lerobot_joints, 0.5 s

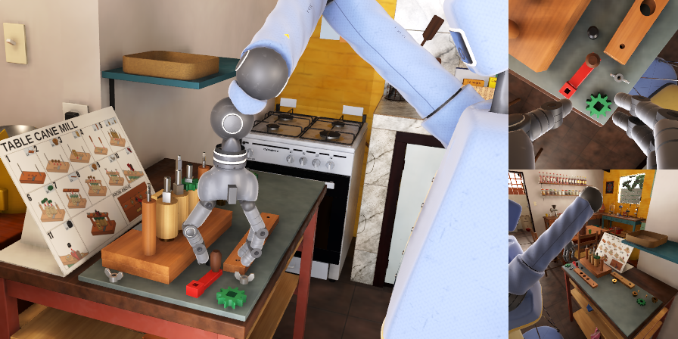R joints 130 -6 -101 114 -59 30 -9, 457 264 101, 1 0 -100, -73 -68 0, 59, tips 0 -42 176, 15 40 178, -15 40 178. Torso joints 510. Base. Camera -29 1018 573, 47 -82 -32, -85 -52 6
{"j1.pos": 130.4, "j2.pos": -5.6, "j3.pos": -100.8, "j4.pos": 114.1, "j5.pos": -58.9, "j6.pos": 29.9, "j7.pos": -8.9, "grip.pos": 39, "thumb_x.pos": 0.0, "thumb_y.pos": -41.9, "thumb_z.pos": 176.1, "index_x.pos": 15.2, "index_y.pos": 39.9, "index_z.pos": 177.9, "middle_x.pos": -15.2, "middle_y.pos": 40.1, "middle_z.pos": 178.1, "t1.pos": 510.2, "forward.pos": 0.0, "left.pos": 0.0, "turn_left.pos": 0.0}

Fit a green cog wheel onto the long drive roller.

{"j1.pos": 128.3, "j2.pos": -8.5, "j3.pos": -101.3, "j4.pos": 115.4, "j5.pos": -57.3, "j6.pos": 26.9, "j7.pos": -6.2, "grip.pos": 40, "thumb_x.pos": 0.0, "thumb_y.pos": -42.1, "thumb_z.pos": 176.1, "index_x.pos": 15.2, "index_y.pos": 40.9, "index_z.pos": 177.9, "middle_x.pos": -15.2, "middle_y.pos": 40.5, "middle_z.pos": 178.2, "t1.pos": 511.0, "forward.pos": 0.0, "left.pos": 0.1, "turn_left.pos": 0.0}
